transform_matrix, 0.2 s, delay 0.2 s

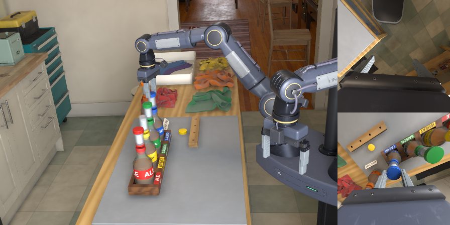R 301 -675 1130, -1 0 -100, 93 38 -1, 39. L 429 120 1189, 0 0 -100, 0 100 0, 110. Base. Camera 1246 708 1829, -54 -72 -43, -77 63 -9
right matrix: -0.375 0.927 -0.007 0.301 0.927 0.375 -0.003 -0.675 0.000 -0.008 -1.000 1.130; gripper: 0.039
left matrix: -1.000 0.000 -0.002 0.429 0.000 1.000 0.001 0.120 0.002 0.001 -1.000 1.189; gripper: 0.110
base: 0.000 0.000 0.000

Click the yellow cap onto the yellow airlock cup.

right matrix: -0.376 0.927 -0.004 0.301 0.927 0.376 0.001 -0.675 0.002 -0.004 -1.000 1.129; gripper: 0.060
left matrix: -1.000 0.000 -0.001 0.429 0.000 1.000 0.000 0.119 0.001 0.000 -1.000 1.189
base: 0.000 0.000 0.001
